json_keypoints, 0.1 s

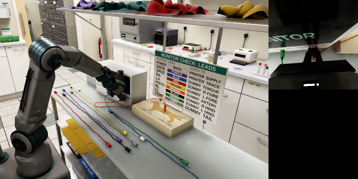R 579 54 914, 57 6 -82, 11 -99 0, 12. Base. Camera -21 -827 1437, 56 72 -40, 79 -61 1
{"arm": {"points": [509.7, 47.1, 1012.2, 576.8, 70.0, 914.1, 580.2, 38.5, 914.2]}, "base": [0.0, 0.0, 0.000]}

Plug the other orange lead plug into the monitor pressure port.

{"arm": {"points": [514.8, 48.4, 1012.1, 582.5, 65.9, 914.1, 584.7, 46.0, 914.1]}}
